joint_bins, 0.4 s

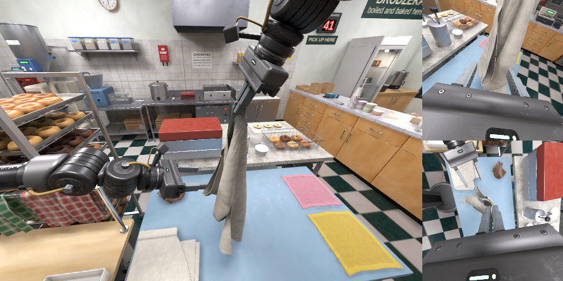R joints 156 30 -113 107 -61 42 -95, 467 -156 1547, 33 28 -90, 94 -1 34, 4. L joints 98 34 -98 127 -19 -15 -81, 463 -43 1326, 22 -89 -40, -97 -24 -1, 66. Torso joints 944. Base. Head -12 32. Camera 139 -18 1662, 83 -17 -52, -20 -98 0

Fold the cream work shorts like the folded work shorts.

128 128 128 128 128 128 128 0 119 123 127 123 132 124 119 152 128 128 128 128 128 128
